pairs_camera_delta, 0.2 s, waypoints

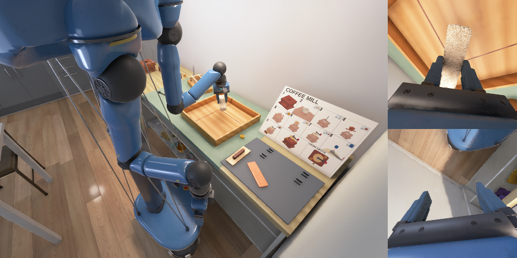R 27 295 648, 4 74 67, 15 -66 73, 94. L 183 -184 1119, 18 68 71, -98 11 15, 39. Base. Camera 753, -4 -74 -67

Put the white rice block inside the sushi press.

R: position x=+0 y=+0 z=+0 | L: position x=-2 y=-3 z=+3 rotation rx=+0.0 ry=-0.4 rz=-0.3 grip=-1 | base forward=+0 left=+0 turn_left=+0.0
